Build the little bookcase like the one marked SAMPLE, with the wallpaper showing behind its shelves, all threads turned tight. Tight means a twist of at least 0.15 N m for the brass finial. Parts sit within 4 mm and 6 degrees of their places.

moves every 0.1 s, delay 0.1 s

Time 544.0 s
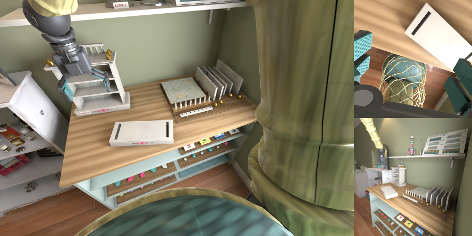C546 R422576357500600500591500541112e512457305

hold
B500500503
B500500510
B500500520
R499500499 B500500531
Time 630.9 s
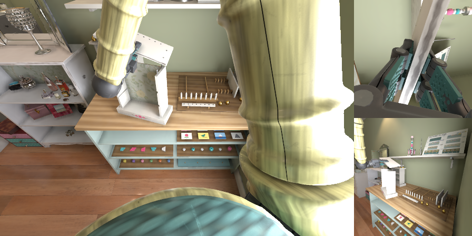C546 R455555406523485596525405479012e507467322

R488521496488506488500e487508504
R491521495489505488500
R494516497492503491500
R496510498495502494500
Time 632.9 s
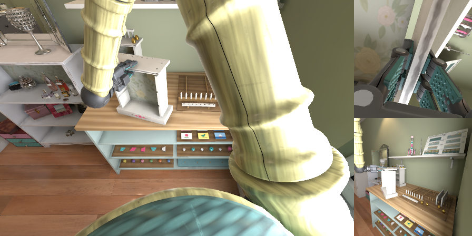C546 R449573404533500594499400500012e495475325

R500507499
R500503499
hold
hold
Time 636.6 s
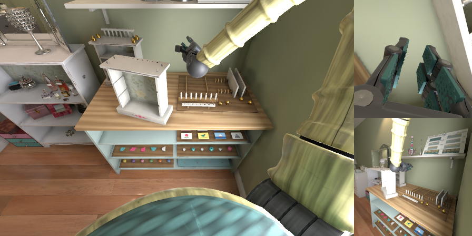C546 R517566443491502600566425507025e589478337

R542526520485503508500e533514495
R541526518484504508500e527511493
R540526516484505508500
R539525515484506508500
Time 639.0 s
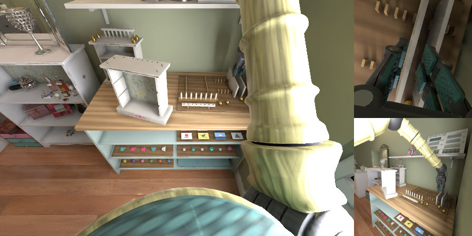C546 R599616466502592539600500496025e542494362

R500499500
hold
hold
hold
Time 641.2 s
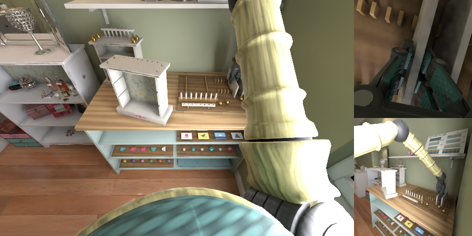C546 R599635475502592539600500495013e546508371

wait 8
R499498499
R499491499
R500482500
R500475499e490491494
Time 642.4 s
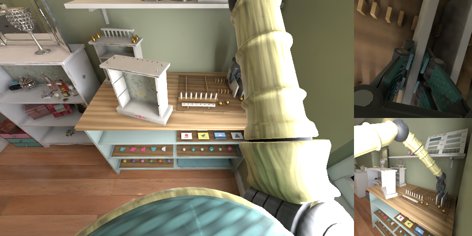C546 R599634474502592539600500495009e546508371

R499472499
R499476500
R499482500
R500491499
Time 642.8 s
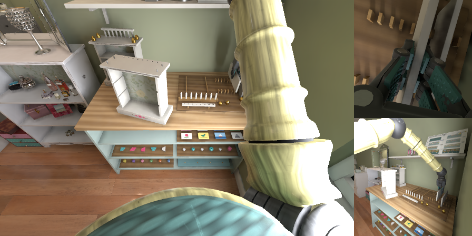C546 R599623475502592539600500495009e542503368

hold
hold
hold
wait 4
R497496494
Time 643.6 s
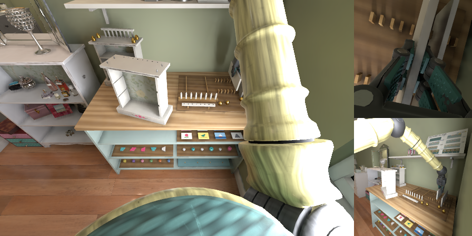C546 R599621474502592539600500495009e542502367

R494494487
R488494475
R482496465
R477498457e490471477
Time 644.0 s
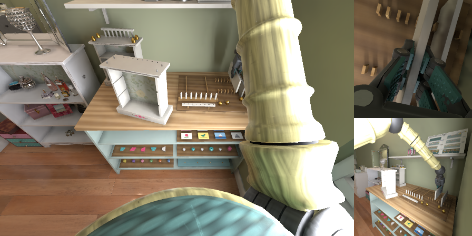C546 R595620467502592539600500495009e541497364

R475499452e490470474
R474499451499499500500e493470473
R474499451499499499500e494471472
R475499452501501496500e491473471
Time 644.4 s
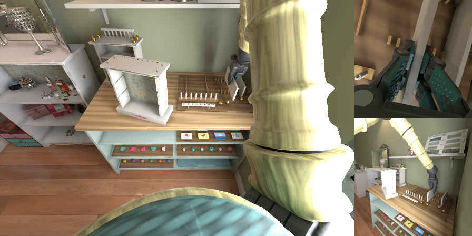C546 R585620447503592539600499496009e538484352

R473499452502502493500
R473499452503502488500
R474498454504502485500
R476499457505503483500
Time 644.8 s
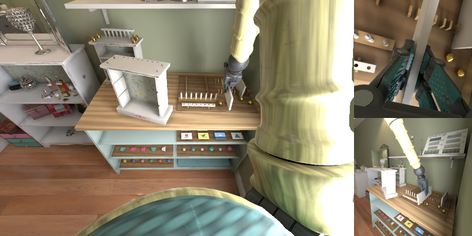C546 R573620426516589543599486493009e535472339

R476499459505502482500
R475499460504502482500
R474499460503502482500e434505484
R472499459503501481500e425511482
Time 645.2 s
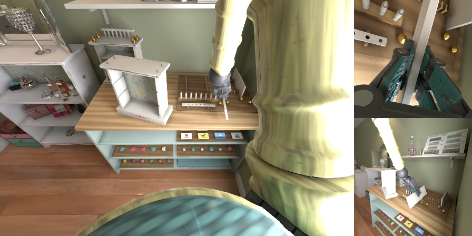C546 R563619408540578548591461487009e526466330

R473499459503501481500e439510483
R471499458502500481500e457509486
R469499458501499481500e465509488
R467499459501498482500e475508493
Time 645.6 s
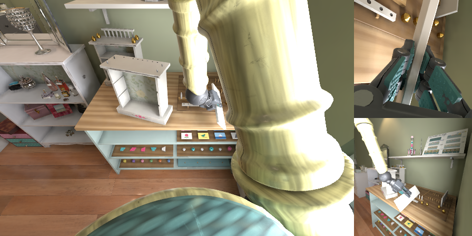C546 R550619390560561551577437485009e501470322

R464499459501497482500e487508502
R463499461500496483500e495509510
R463499463500495484500e497512516
R460499465500494484500e488516514
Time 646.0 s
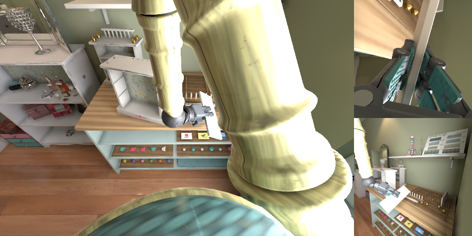C546 R534618372571543555558419488009e493473322

R458499467500492485500e484520515
R454499470500491485500e485523519
R453500474500490486500e483525519
R451501478500489487500e478526513
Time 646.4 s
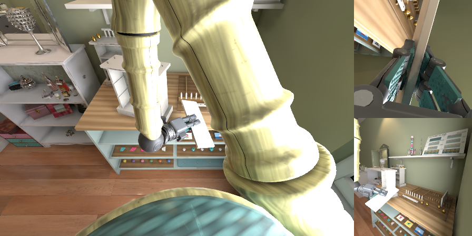C546 R516617358572527564539408494009e488480328

R448500482500488488500e478527513
R445500488501487488500e471524502
R445502496501485489500e463520486
R444503502501484490500e471520492
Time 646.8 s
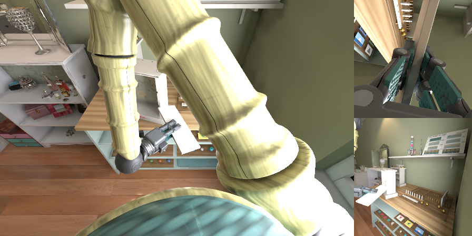C546 R493617351562514577522402500009e478491331

R445502507502483491500e482520502
R449504515502483492500e487520506
R451505520503483492500e489520508
R453504523504482493500e490517507
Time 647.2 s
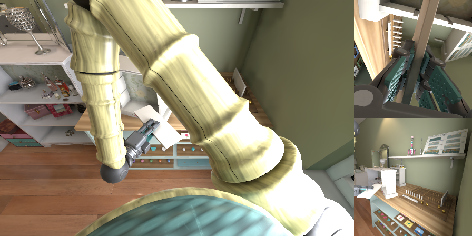C546 R471618355543504590508400501009e468499330

R456505527504481494500e493516508
R460506530504482494500e495514507
R462506531505482494500e499515511
R464505532505482495500e501514513
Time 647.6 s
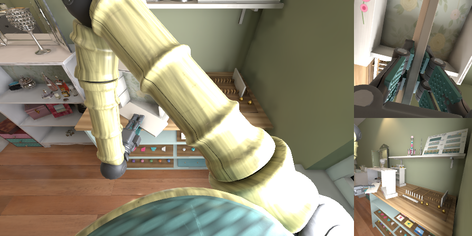C546 R453620366519495598498400495009e465506333

R469506531505484496500e496511505
R477505525504487497500e492507497
R484503518503491498500e493504496
R492501510501495499500
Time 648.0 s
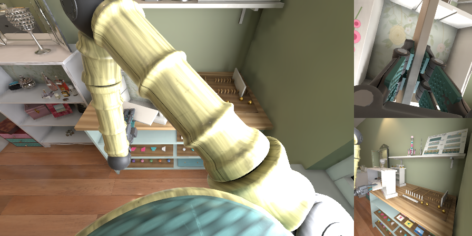C546 R441621378497487599494401487009e463511335

hold
R500500502
hold
hold
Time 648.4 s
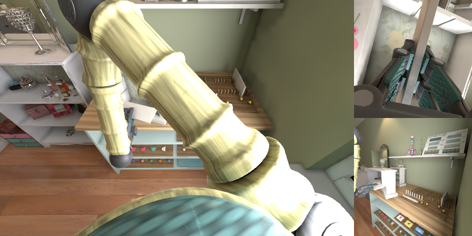C546 R440622379494487599494401487009e462511335

hold
R500500501
hold
R500500501
hold
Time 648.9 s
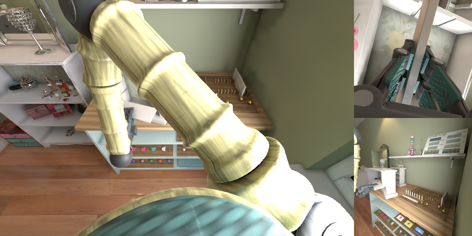C546 R440622380494487599494401487009e462511335

hold
R502500504
R504499508
R504499509
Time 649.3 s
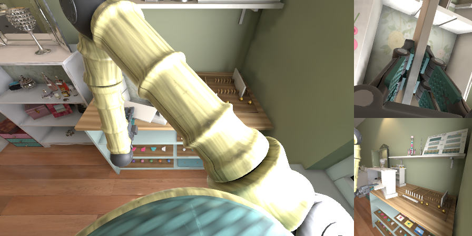C546 R441622381494487599494401486009e462511335

R503499508500500499500
R503500507
R502500508500501500500
R500500506500501500500
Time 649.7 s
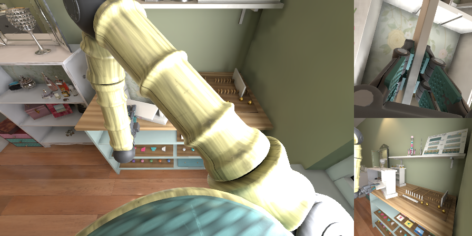C546 R442622385494487599493401487009e464511336

R499500503500500499500
R498501501e505502507
R498501501499500498500e510503512
R500501502499498499500e511502512
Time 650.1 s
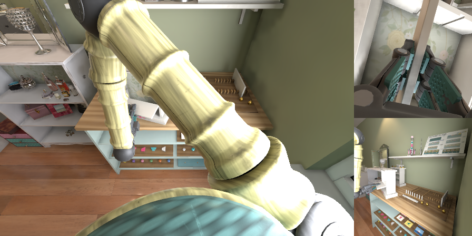C546 R441622386495487599492401487009e465511338

R502500503500497500500e511501512
R502501502e507502509
R502501503500499501500
R502501503499499502500
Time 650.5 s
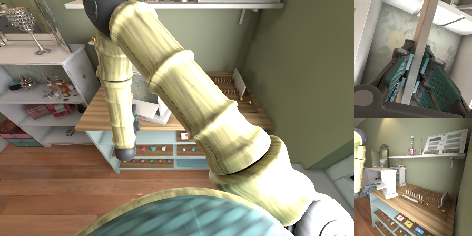C546 R442623387493486599493401486009e468513343

R503500503497499502500
R504497504492500503500
R502494505488500504500
R502496505
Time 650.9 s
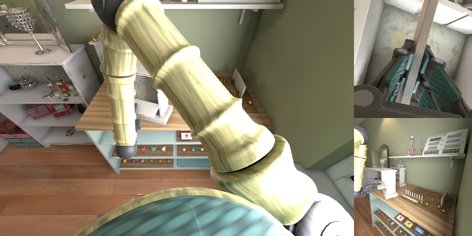C546 R443622388493494600497400493009e472510344

hold
R499500500500500500500
R499499499499500500500
hold
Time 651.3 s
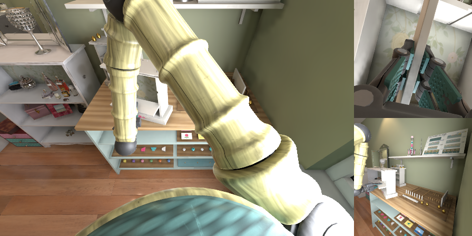C546 R443621389493498600498400498009e477506345

hold
R500500500
hold
hold
hold
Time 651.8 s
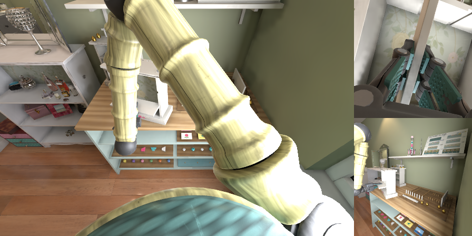C546 R443621389492498600498400498009e477506345

hold
R501499505499500500500
R503498512497500500500
R506499519
R509500523
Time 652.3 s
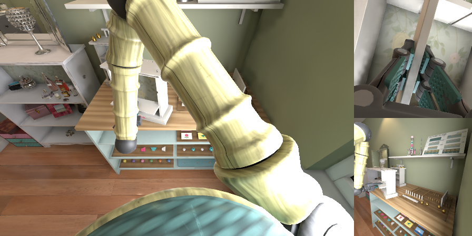C546 R444621391492500600498400499009e479505346

R509500524500500500500e512500508
R507500523e513500509
R507500519
R505500514
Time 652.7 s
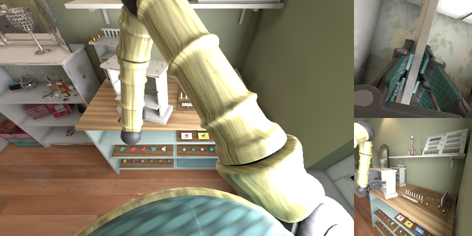C546 R447621402493501600499400501009e484504349

R503500509
R502500507
R501500504
hold
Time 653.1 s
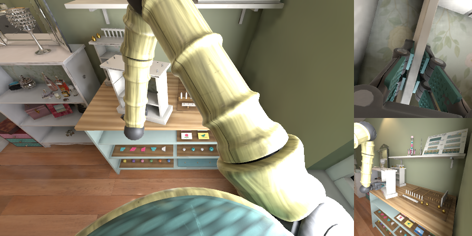C546 R449621407492501600499400501009e486504350

R500500500
hold
R500500500500500500514
hold
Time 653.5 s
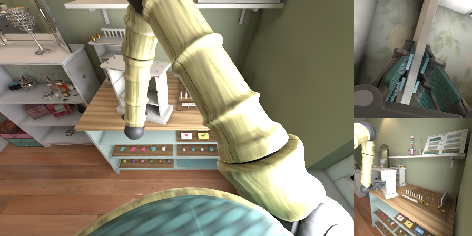C546 R449621407492501600499400501009e486504351

hold
hold
R500500498
R496500488
R492499477
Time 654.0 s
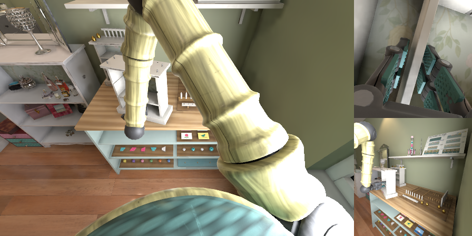C546 R449621407492501600499400501023e486504350

R489499469
R490500467e488502492
R494501473500501502500e492504497
R501503478500502504500e495506501
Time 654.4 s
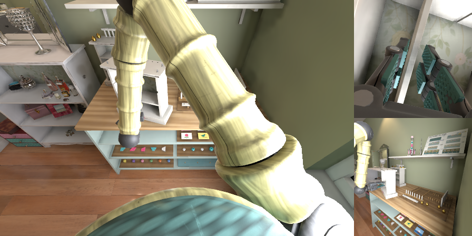C546 R445621395492501600499400501024e482504347

R513507477501504508500e498512508
R523510474501506513500e502519515
R533511474502507516500e496517510
R540510477502508518500e483510494
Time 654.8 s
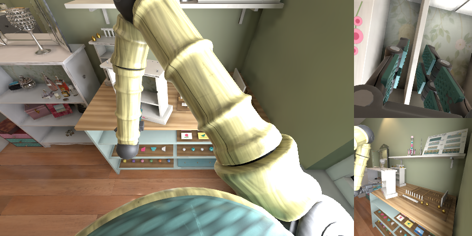C546 R450623384498500600511401500023e481509350

R545507481503508518500e482505490
R548504487503507518500e489503493
R552503495502507518500e502503504
R555501502502507519500e506499505
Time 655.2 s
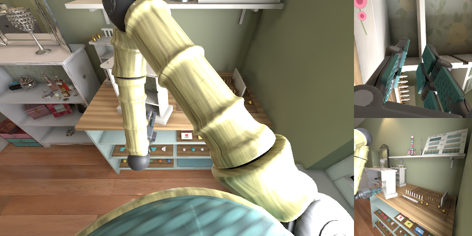C546 R469627376508497600537407495023e475512348

R555498508502506519500e506494500
R554495512502506519500e512490502
R553493517501505519500e517487504
R554493522500504518500e523484505
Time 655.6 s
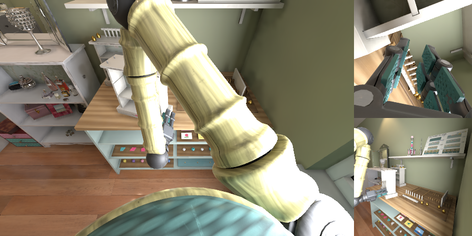C546 R492626378516498599561421488023e479510349

R552492524499504517500e537482511
R550491526499503517500e551480517
R549491529498502517500e559477516
R547492529497501516500e563475511
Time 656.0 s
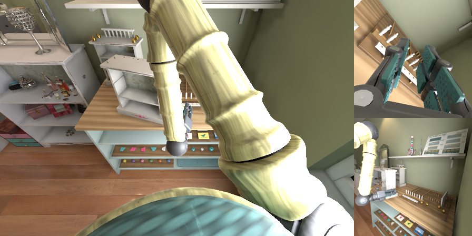C546 R514623388521503598579440485023e494503354

R545491530496501515500
R545491532494500514500
R544492533493499514500
R544492533492499513500
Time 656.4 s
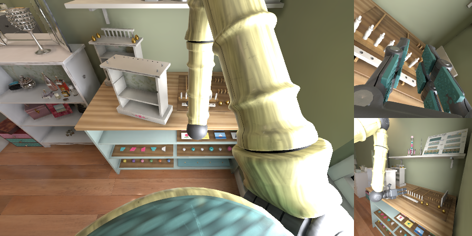C546 R532620400520512597589456487023e521491356

R543492534491499512500
R542492535489498512500
R541493535488498511500
R541493535487498510500e563481471
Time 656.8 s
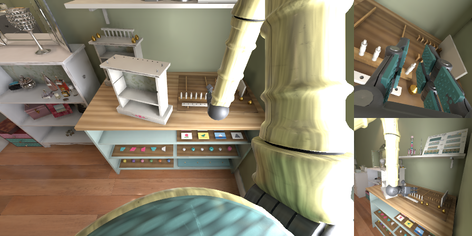C546 R554616417513530595597476494023e551479349

R541493536485499509500e560485471
R541494536484499508500e553491474
R541495536483499507500e544496479
R540497536482499507500
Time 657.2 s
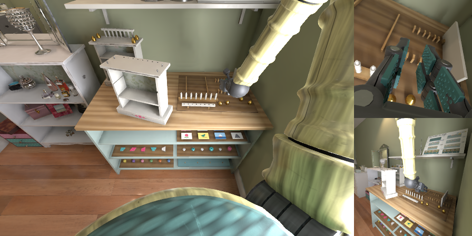C546 R572614433506550586599489500023e576474337

R540497535481500506500
R540498534481501504500
R538499534480502503500
R536501533480503502500
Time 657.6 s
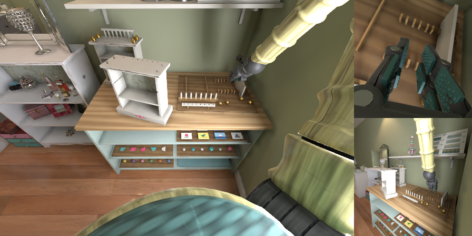C546 R590613448500572570600498502023e591477334

R535503531481503501500
R533505529483503500500e489523531
R525506522487503499500e487521528
R514506514491502499500e490516521
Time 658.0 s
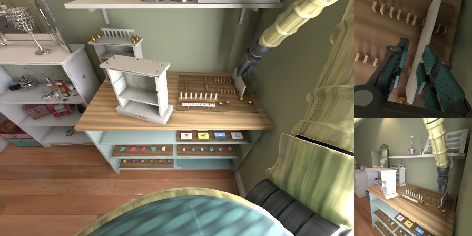C546 R606614462501589546600501497023e591486344

R506503506e495509511
Re498503503
R500499499500500499500
hold
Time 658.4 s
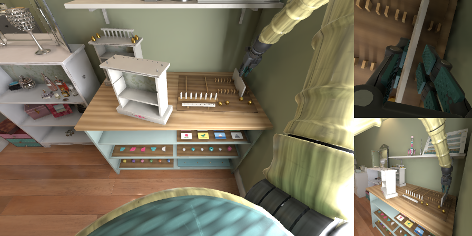C546 R610616466502592539600500496023e588490350

hold
R499500499
hold
R499499498
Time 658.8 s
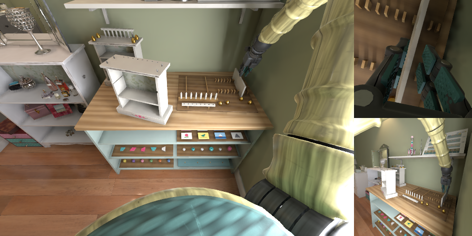C546 R610616466502592539600499496024e588490350

R499499498
R499499498
hold
hold
R500509504
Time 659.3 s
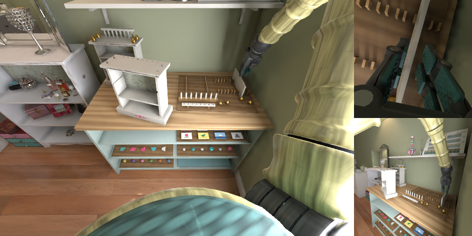C546 R610616466502592539600499496023e588489350

R500519508
R500527511
R501527512
R500524510501501501500
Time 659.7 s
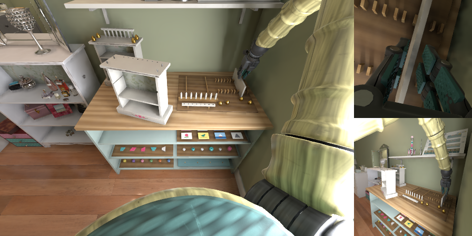C546 R610623469502592538600499496024e588495354

R500521509
R500517507500500500500
R500512506
R499506502
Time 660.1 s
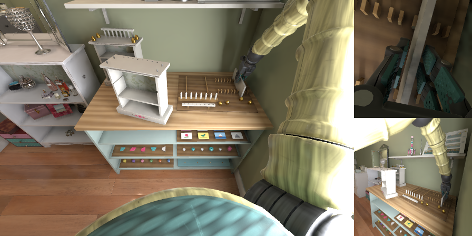C546 R610633473502592538600500495023e589503360

hold
hold
R500499500500500500476
hold
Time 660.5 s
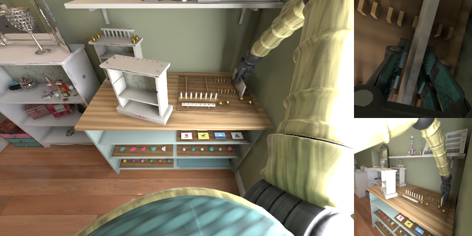C546 R610635474502592539600500495023e589504361

hold
hold
R499499499
hold
hold
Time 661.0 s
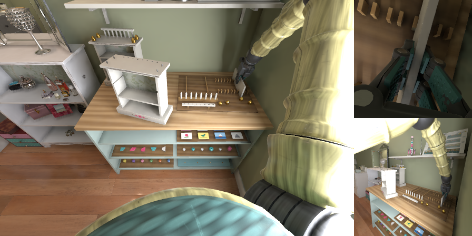C546 R610635474502592538600500495009e589505361

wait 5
R500498500
R500491500
R499482499
R499474499
R499471499
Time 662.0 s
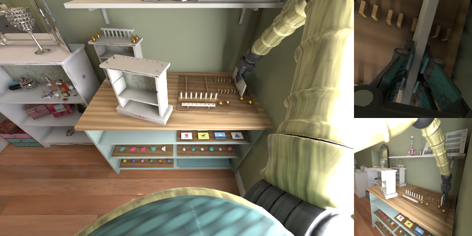C546 R610632474502592539600500495009e589503359

R499475499
R499482500
R500492500
R500497500
